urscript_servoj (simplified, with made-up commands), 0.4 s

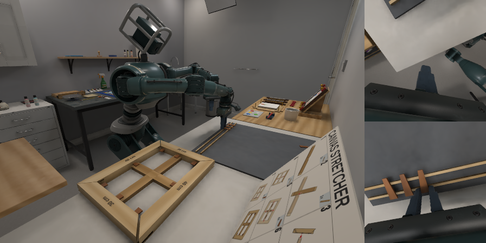R joints 92 -1 -106 66 99 -76 88, 495 57 29, 0 0 -100, -37 -93 0, 18. L joints 102 57 -106 117 93 -81 -3, 401 234 82, 0 0 -100, -88 -48 0, 0. Torso joints 304. Base. Camera 492 -936 422, -23 91 -35, 97 25 0
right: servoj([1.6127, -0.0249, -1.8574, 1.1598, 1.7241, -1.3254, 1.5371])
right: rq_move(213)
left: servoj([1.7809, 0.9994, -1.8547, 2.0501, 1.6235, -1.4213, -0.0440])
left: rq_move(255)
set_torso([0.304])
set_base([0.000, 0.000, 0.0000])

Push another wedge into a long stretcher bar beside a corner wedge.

right: servoj([1.6312, -0.0147, -1.8429, 1.1752, 1.7327, -1.3428, 1.5402])
right: rq_move(255)
left: servoj([1.7847, 1.0259, -1.8538, 2.0561, 1.6229, -1.4286, -0.0464])
left: rq_move(190)
set_base([0.000, 0.000, 0.0002])
